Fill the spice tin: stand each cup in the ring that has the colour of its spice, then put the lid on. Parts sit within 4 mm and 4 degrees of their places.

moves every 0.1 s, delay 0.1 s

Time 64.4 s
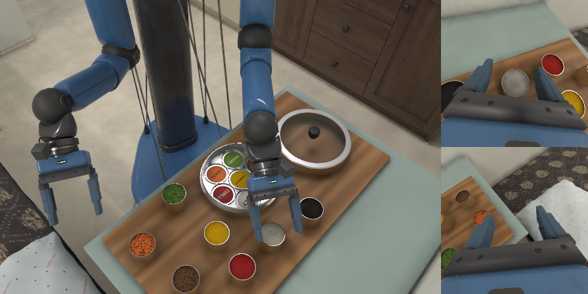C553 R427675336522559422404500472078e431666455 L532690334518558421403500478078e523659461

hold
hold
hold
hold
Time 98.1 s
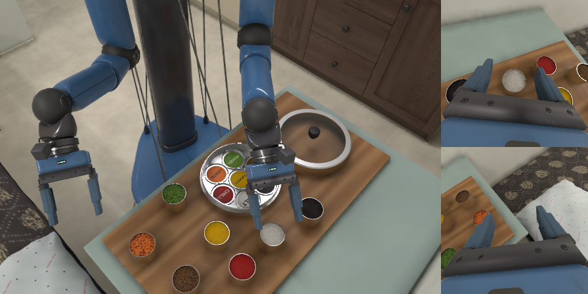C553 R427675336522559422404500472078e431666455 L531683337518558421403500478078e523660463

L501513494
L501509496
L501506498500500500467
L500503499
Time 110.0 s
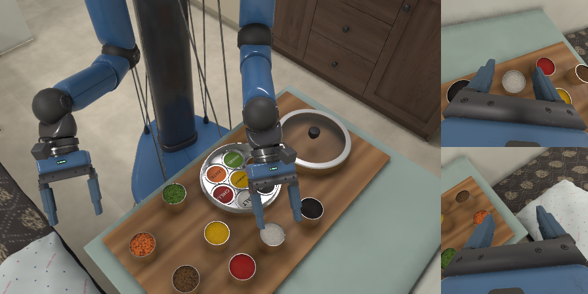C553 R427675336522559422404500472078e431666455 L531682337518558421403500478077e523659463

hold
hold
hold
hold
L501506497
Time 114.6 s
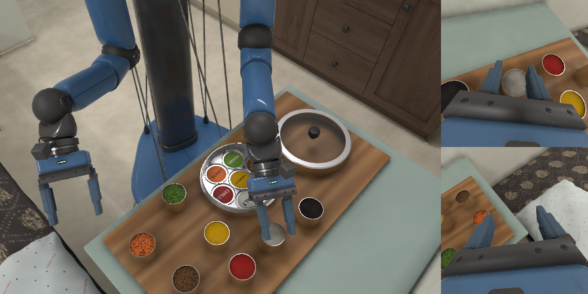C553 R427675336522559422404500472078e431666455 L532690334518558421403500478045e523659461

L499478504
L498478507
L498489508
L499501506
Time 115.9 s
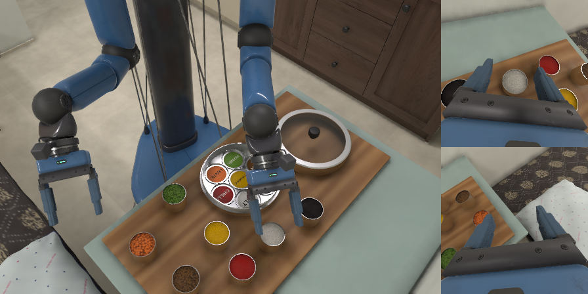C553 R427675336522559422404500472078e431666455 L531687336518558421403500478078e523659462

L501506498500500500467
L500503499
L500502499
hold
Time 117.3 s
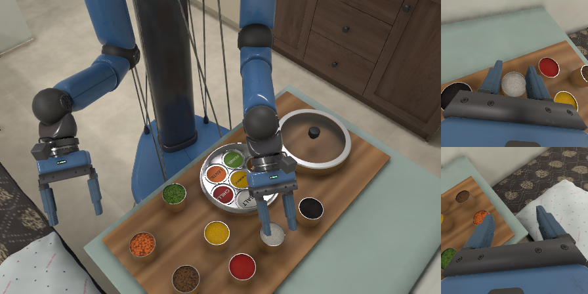C553 R427675336522559422404500472078e431666455 L532684335518558421403500478045e523659461

L499502506
L499504503
hold
L500500500
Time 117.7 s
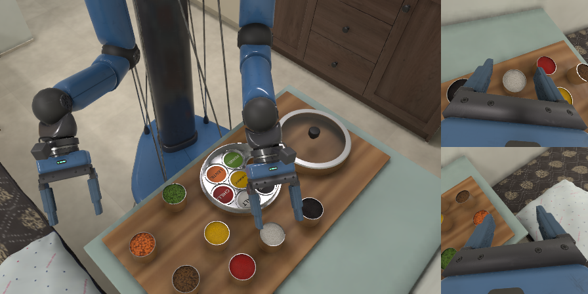C553 R427675336522559422404500472078e431666455 L531682338518558421403500478078e523660463

hold
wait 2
L501506497
L501513495
L502514494
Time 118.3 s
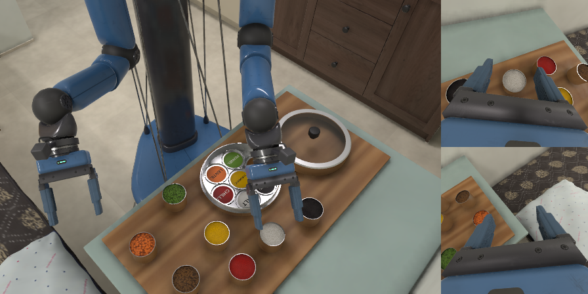C553 R427675336522559422404500472078e431666455 L531683337518558421403500478078e523659463

L501512494
L501509496
L500506498500500500467
L500503499
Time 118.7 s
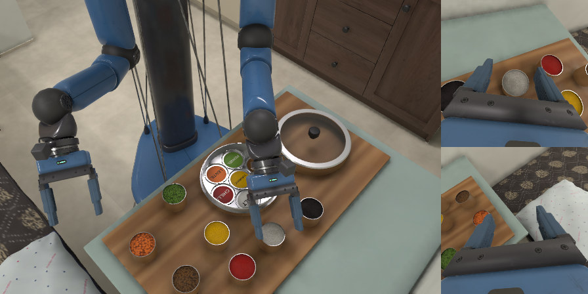C553 R427675336522559422404500472078e431666455 L532689335518558421403500478078e523659461

L500502499
hold
hold
hold
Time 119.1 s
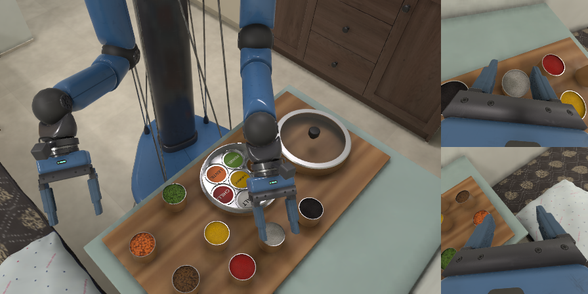C553 R427675336522559422404500472078e431666455 L532690334518558421403500478054e523659461

hold
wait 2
L500492500
L500484501500501500533
L499479504
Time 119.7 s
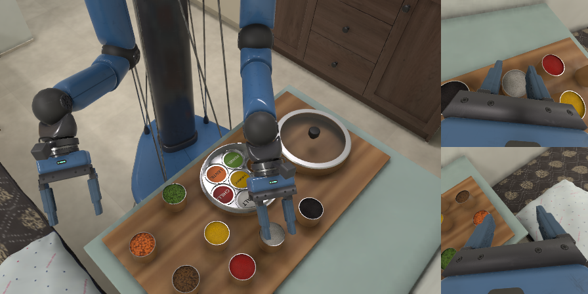C553 R427675336522559422404500472078e431666455 L532689334518558421403500478045e523659461

L498478508500500500500
L498489508
L498501506
L499504503
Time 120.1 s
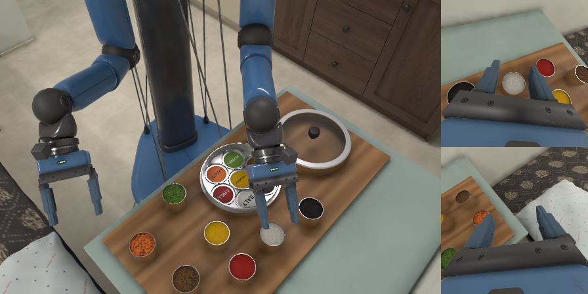C553 R427675336522559422404500472078e431666455 L531681337518558420402500478062e523659463

hold
hold
hold
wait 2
L501506497
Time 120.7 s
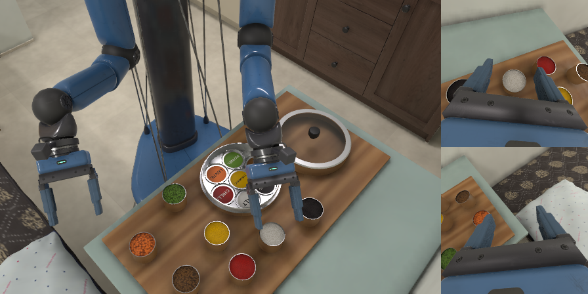C553 R427675336522559422404500472078e431666455 L531682338518558420402500478078e523660464

L501513495
L501515494
L501512495
L501508496
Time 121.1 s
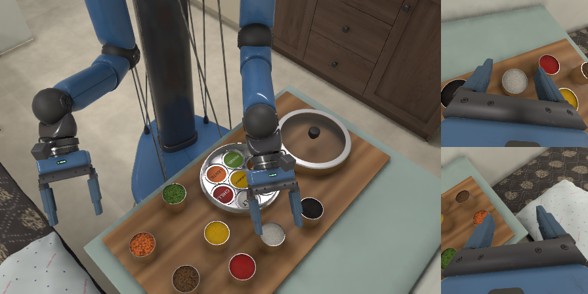C553 R427675336522559422404500472078e431666455 L531687336518558420402500478078e523659462

L501506498500500500467
L501504499
L500502499
hold
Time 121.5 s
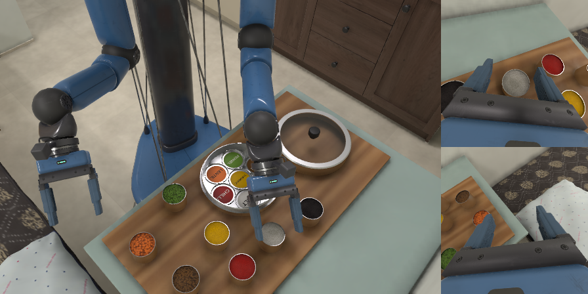C553 R427675336522559422404500472078e431666455 L532690335518558420402500478078e523659461

hold
hold
hold
hold
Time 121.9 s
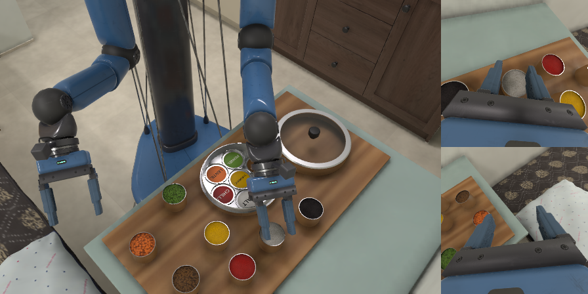C553 R427675336522559422404500472078e431666455 L532690334518558420402500478045e523659461

hold
L500493501
L500484501500500500533
L499478504
L499478507
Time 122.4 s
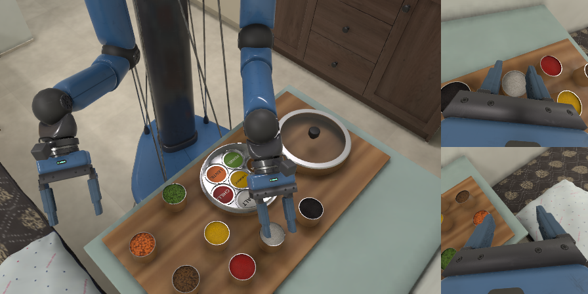C553 R427675336522559422404500472078e431666455 L532687335518558420402500478045e523659461

L498489508
L498501506
L499504503
hold
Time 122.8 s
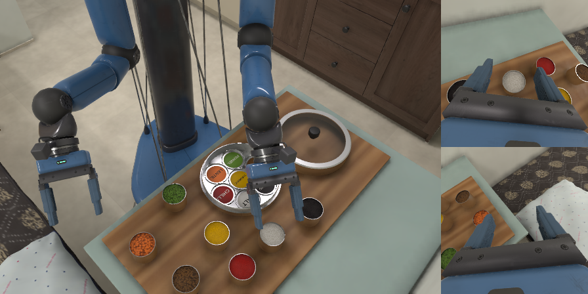C553 R427675336522559422404500472078e431666455 L531682338518558420402500478078e523660463

hold
hold
L501506497
L502513495
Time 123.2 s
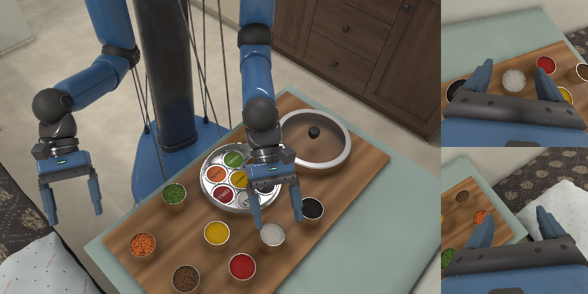C553 R427675336522559422404500472078e431666455 L531683338518558420402500478078e523660464

L502515494
L501512494
L501509496
L501506498500500500467
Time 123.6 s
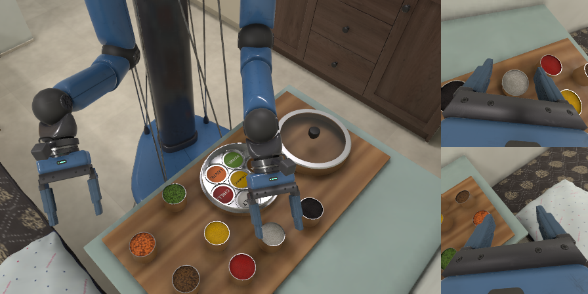C553 R427675336522559422404500472078e431666455 L532689335518558420402500478078e523659462

L500503499
L500502499
hold
hold
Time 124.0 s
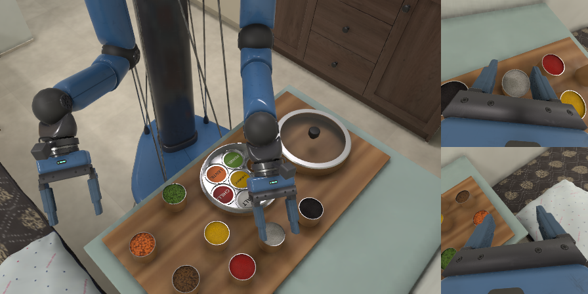C553 R427675336522559422404500472078e431666455 L532690334518558420402500478061e523659461

hold
hold
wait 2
L500492501
L500484501500500500533
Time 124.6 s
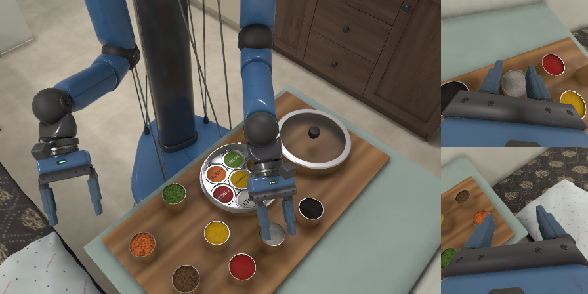C553 R427675336522559422404500472078e431666455 L532690334518558420402500478045e523659461

L499479504
L498478507
L498489508
L498501506
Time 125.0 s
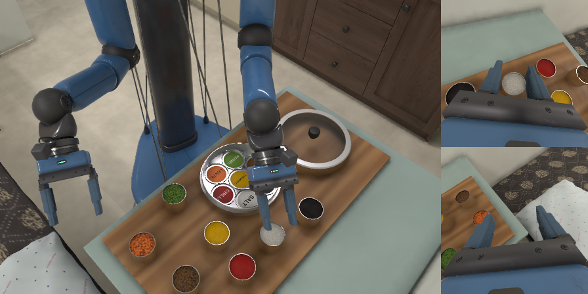C553 R427675336522559422404500472078e431666455 L531681336518558420402500478050e523659462

L499504503
hold
hold
hold
hold
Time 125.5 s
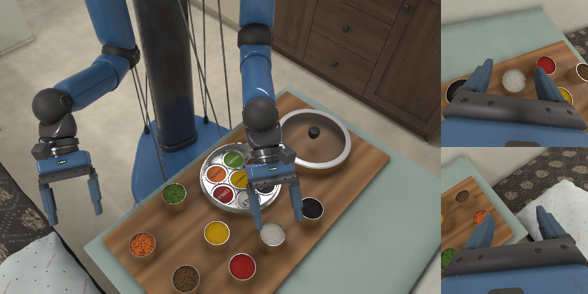C553 R427675336522559422404500472078e431666455 L531682338518558420402500478078e523660463

hold
L501506498
L501512495
L501514494
L501512495
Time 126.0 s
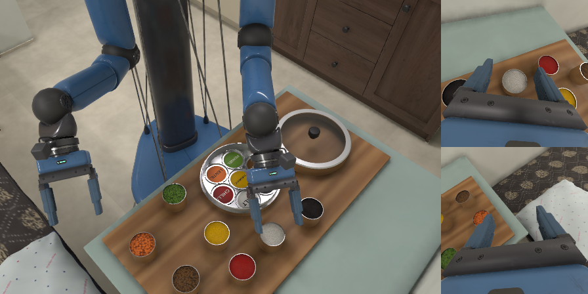C553 R427675336522559422404500472078e431666455 L531686336518558420402500478078e523659463

L501509496
L501506497500500500467
L501504499
L500502500
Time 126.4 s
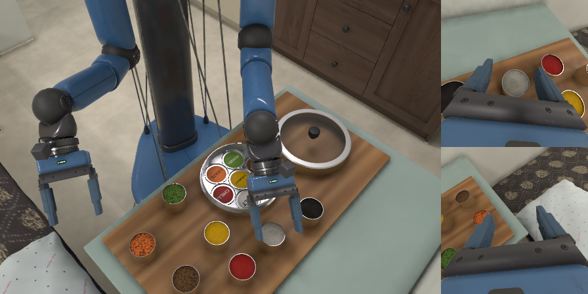C553 R427675336522559422404500472078e431666455 L532690334518558420402500478078e523659461

hold
hold
L500500500
hold
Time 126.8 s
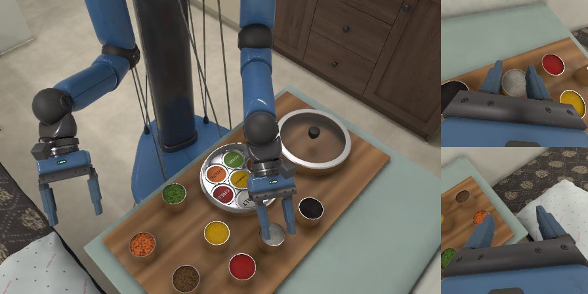C553 R427675336522559422404500472078e431666455 L532690334518558420402500478045e523659461

hold
hold
L500492500
L500484501500500500533
L499478504
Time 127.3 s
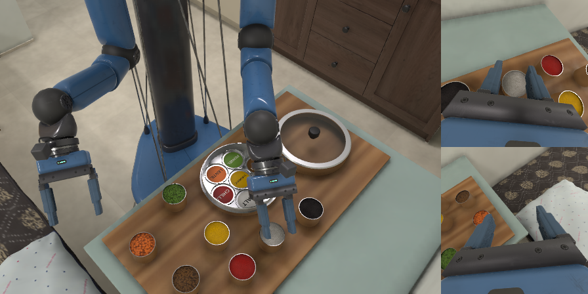C553 R427675336522559422404500472078e431666455 L532688334518558420402500478045e523659461

L498478507
L498489508
L499501506
L499504503
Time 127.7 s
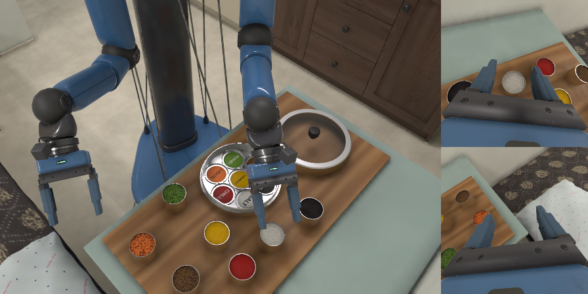C553 R427675336522559422404500472078e431666455 L531682337518558421402500478072e523659463

hold
hold
hold
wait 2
L501506498
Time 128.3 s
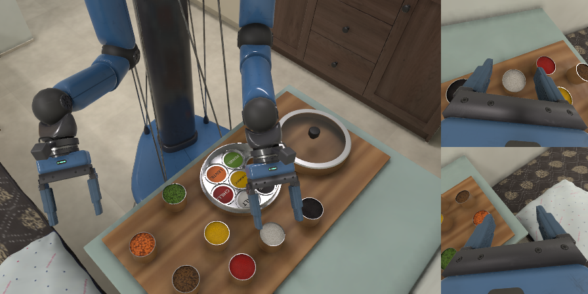C553 R427675336522559422404500472078e431666455 L531682338518558420402500478078e523660463

L502513495
L502515494
L501512494
L501509496
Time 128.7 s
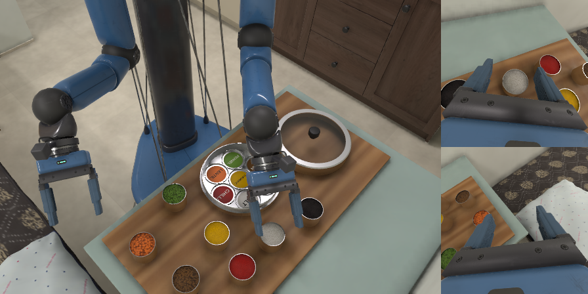C553 R427675336522559422404500472078e431666455 L532688336518558421402500478078e523659462

L500506498500500500467
L500503499
L500502499
hold
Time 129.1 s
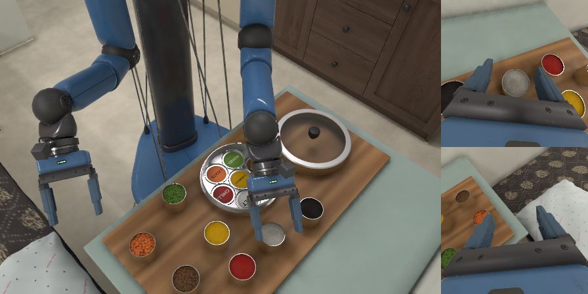C553 R427675336522559422404500472078e431666455 L532690334518558420402500478071e523659461

hold
hold
hold
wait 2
L500492500
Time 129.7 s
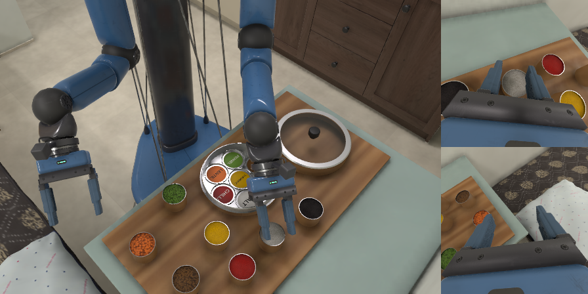C553 R427675336522559422404500472078e431666455 L532690334518558420402500478045e523659461

L500484501500500500533
L499478504
L498478507
L498489508
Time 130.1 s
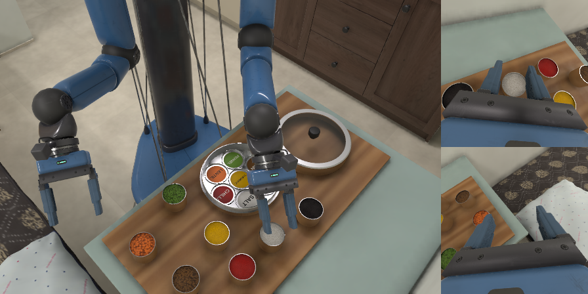C553 R427675336522559422404500472078e431666455 L532683335518558420402500478045e523659461

L499501507
L499504503
hold
hold
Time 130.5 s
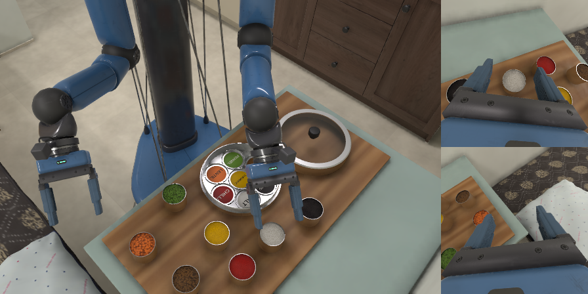C553 R427675336522559422404500472078e431666455 L531682338518558420402500478078e523660464

hold
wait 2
L501506498
L502513495
L502515494
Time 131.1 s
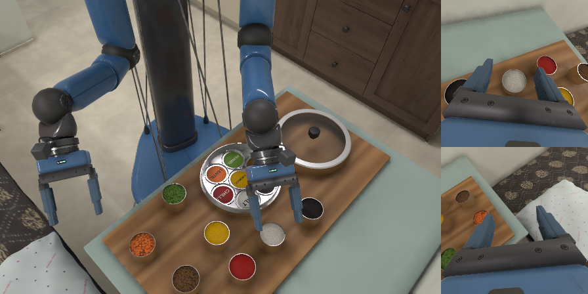C553 R427675336522559422404500472078e431666455 L531684337518558421402500478078e523660463

L501512495
L501509496
L501506497500500500467
L500503499
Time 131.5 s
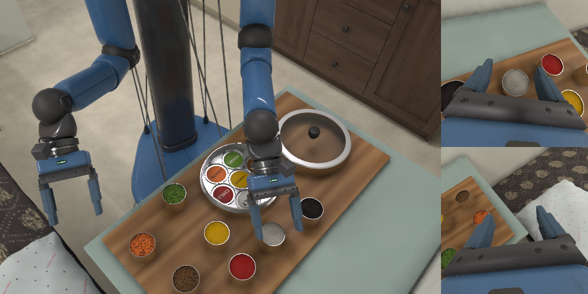C553 R427675336522559422404500472078e431666455 L532689335518558421402500478078e523659461

L500502500
hold
hold
hold
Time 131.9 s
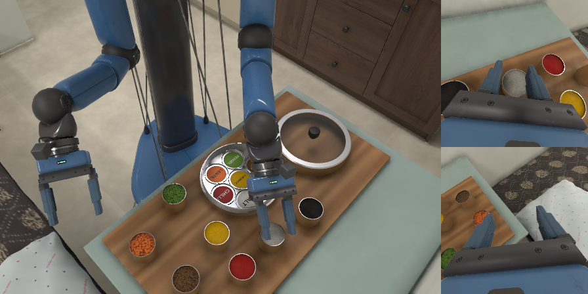C553 R427675336522559422404500472078e431666455 L532690334518558420402500478045e523659461

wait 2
L500492500
L500484501500500500533
L499478504
L498478507
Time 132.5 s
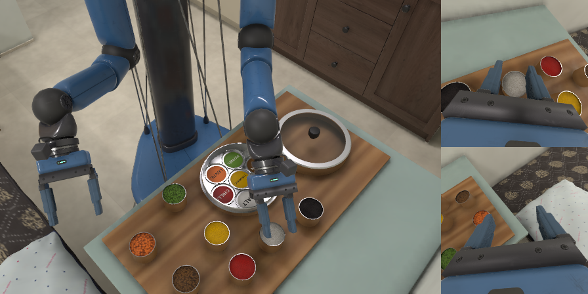C553 R427675336522559422404500472078e431666455 L532687335518558420402500478045e523659461

L498489508
L498501506
L499504503
hold
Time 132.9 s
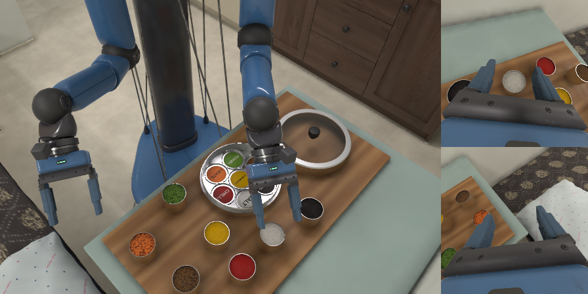C553 R427675336522559422404500472078e431666455 L531682337518558421402500478069e523660463

hold
hold
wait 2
L501507497
L501513495
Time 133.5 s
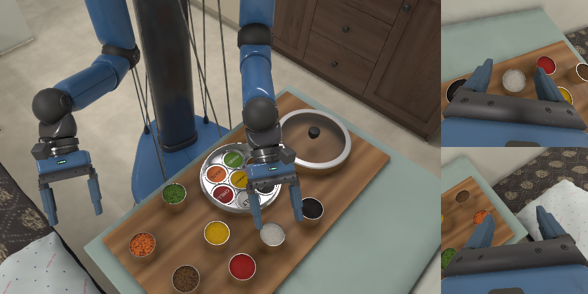C553 R427675336522559422404500472078e431666455 L531682338518558420402500478078e523660464

L501514494
L501512494
L501509496
L501506498500500500467
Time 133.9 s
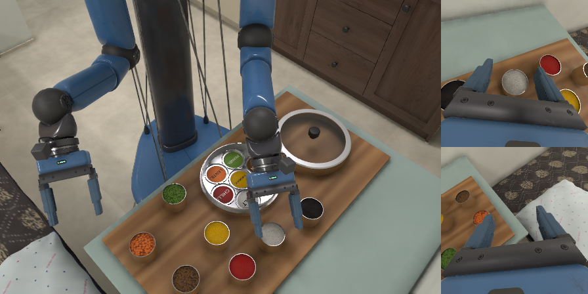C553 R427675336522559422404500472078e431666455 L531688335518558420402500478078e523659462

L500503499
L500502499
hold
hold
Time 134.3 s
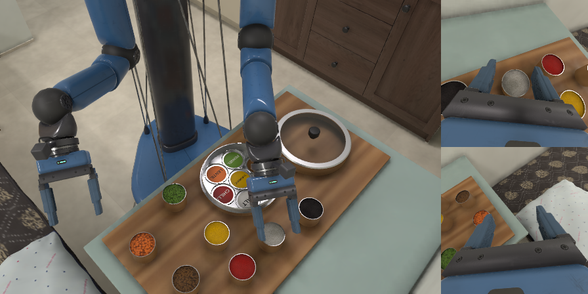C553 R427675336522559422404500472078e431666455 L532690334518558420402500478060e523659461

hold
L500500501
hold
L500500500
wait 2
L500492500
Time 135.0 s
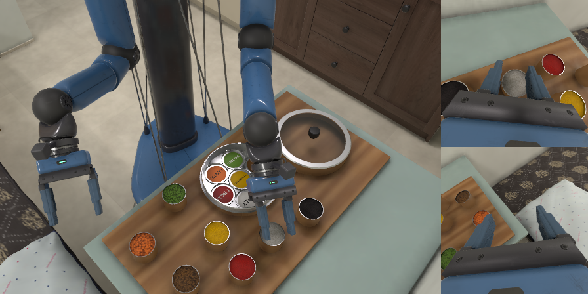C553 R427675336522559422404500472078e431666455 L532690334518558421402500478045e523659461

L500484501500500500533
L499478504
L498478508
L498489508
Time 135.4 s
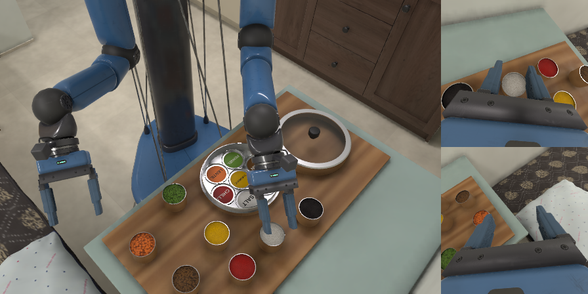C553 R427675336522559422404500472078e431666455 L531683335518558420402500478045e523659461

L499501506
L500504503
hold
hold
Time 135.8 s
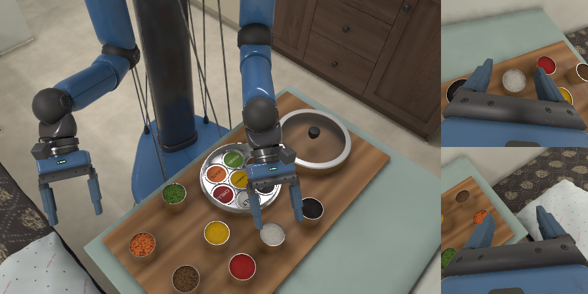C553 R427675336522559422404500472078e431666455 L531682338518558420402500478078e523660463

hold
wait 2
L500506497
L501512495
L501514494
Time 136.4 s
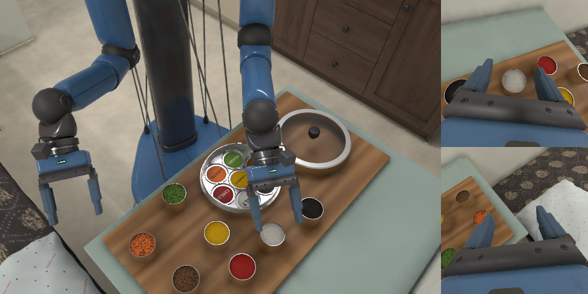C553 R427675336522559422404500472078e431666455 L531685337518558421402500478078e523659463

L501512495
L501509496
L501506498500500500467
L500503499
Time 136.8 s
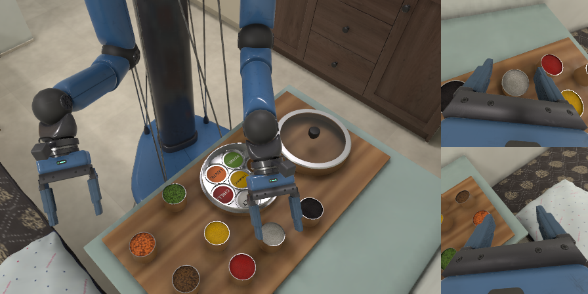C553 R427675336522559422404500472078e431666455 L532689335518558421402500478078e523659461

L500502499
hold
hold
hold
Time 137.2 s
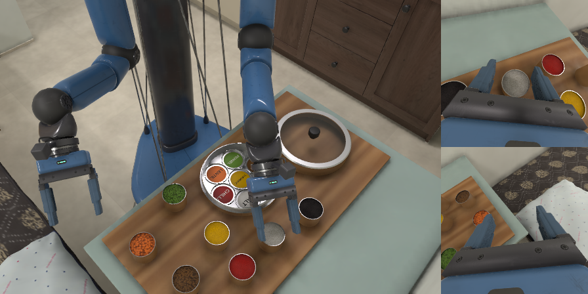C553 R427675336522559422404500472078e431666455 L532690334518558421402500478060e523659461

hold
hold
hold
L500493501
L500484501500500500533
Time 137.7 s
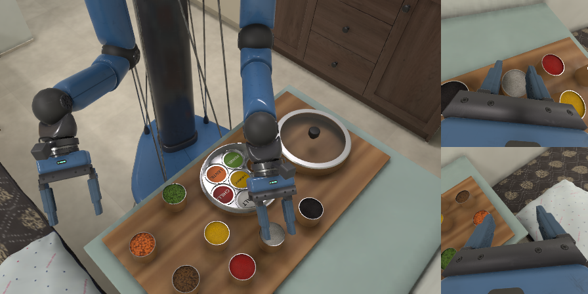C553 R427675336522559422404500472078e431666455 L532690334518558421402500478045e523659461

L499478504
L498478507
L498489508
L499501506
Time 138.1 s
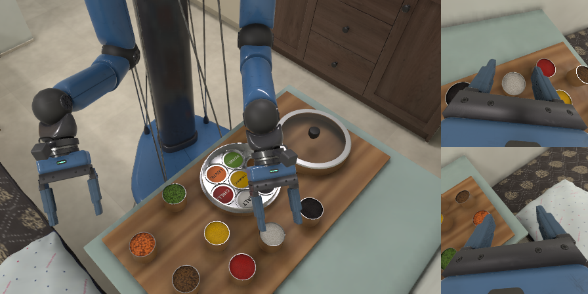C553 R427675336522559422404500472078e431666455 L531681336518558420402500478075e523659462

L500504503
L500502501
hold
hold
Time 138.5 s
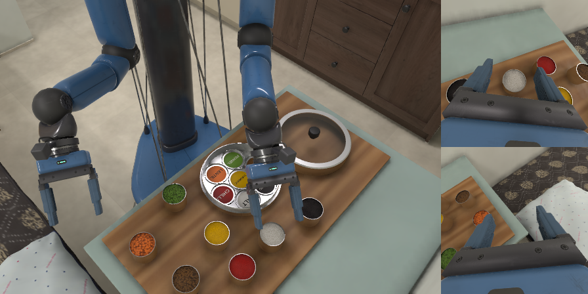C553 R427675336522559422404500472078e431666455 L531683338518558421402500478078e523660464

L501506497
L501512495
L501514494
L501512494
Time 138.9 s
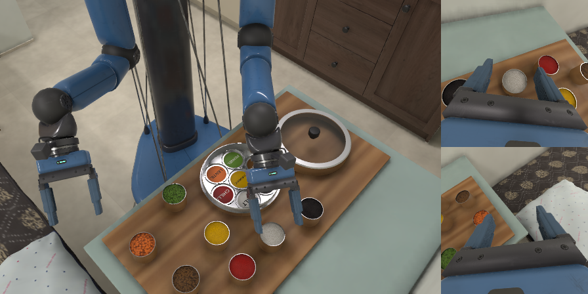C553 R427675336522559422404500472078e431666455 L531686336518558421402500478078e523659463

L501509496
L501506498500500500467
L500504499
L500502499
